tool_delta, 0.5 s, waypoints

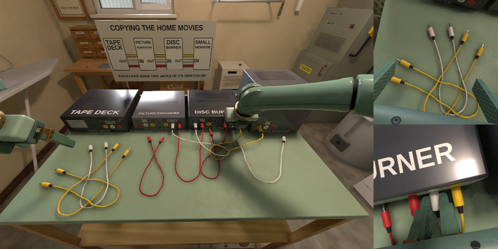R 198 410 460, 1 90 44, 100 -1 1, 12. L -366 283 248, 1 90 43, 100 -1 -1, 110. Base. Head 0 41. Camera 454, 0 66 75, 100 0 0

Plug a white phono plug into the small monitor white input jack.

R501504491499502501515 L501500501500500500500 B500500500
